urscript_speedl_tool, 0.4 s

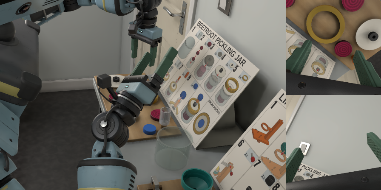R 65 351 764, 47 -62 63, 40 -48 -78, 110. L 42 533 1129, 0 100 0, -73 0 68, 72. Base. Camera 690, 4 52 86, 100 -8 0

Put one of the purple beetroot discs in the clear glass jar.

speedl(in_tool([-0.111, -0.118, -0.071, -0.55, -0.73, 0.57]), a=5) # right
rq_move(0) # right
speedl(in_tool([-0.094, 0.066, 0.055, 0.00, 0.01, -0.25]), a=5) # left
rq_move(88) # left
set_base([0.000, 0.000, 0.000])
